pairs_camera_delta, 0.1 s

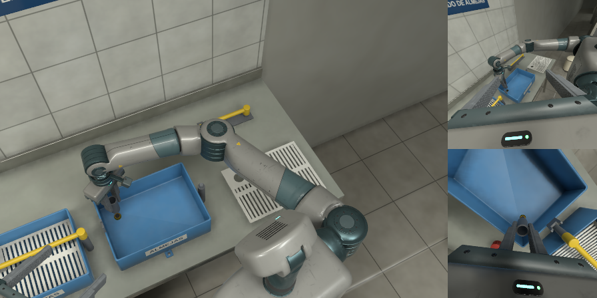R -354 172 1482, -2 55 84, -50 72 -48, 30. L -313 244 963, 40 -42 81, 90 36 -26, 128. Base. Camera 1454, 2 -55 -84

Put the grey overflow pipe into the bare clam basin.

R: position x=-1 y=+9 z=+12 rotation rx=+0.1 ry=-0.9 rz=-1.0 grip=-30 | L: position x=+0 y=+0 z=+0 rotation rx=+0.0 ry=-0.1 rz=+0.0 | base forward=+0 left=+0 turn_left=+0.0
